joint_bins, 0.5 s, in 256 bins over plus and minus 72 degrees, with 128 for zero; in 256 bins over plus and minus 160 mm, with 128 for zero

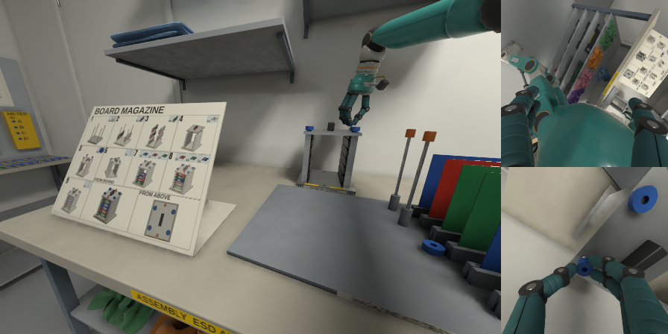R joints 54 102 -43 46 101 -89 -99, 347 -766 225, 16 -8 -98, 46 89 0, 16, tips 0 -19 145, 12 14 146, -12 15 146. L joints -53 30 52 131 -61 87 -59, 94 362 85, 40 -71 -58, 61 -27 75, 126, tips 0 75 145, 12 -74 147, -12 -74 147. Torso joints 479. Base. Head -46 16. Camera 173 -67 231, 67 -69 -28, -72 -70 0

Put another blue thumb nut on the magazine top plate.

128 127 128 127 127 128 127 2 128 129 127 128 127 128 128 128 127 128 128 128 128 128 128 128 255 128 128 128 128 128 128 128 128 128 128 128 128 128 128 128
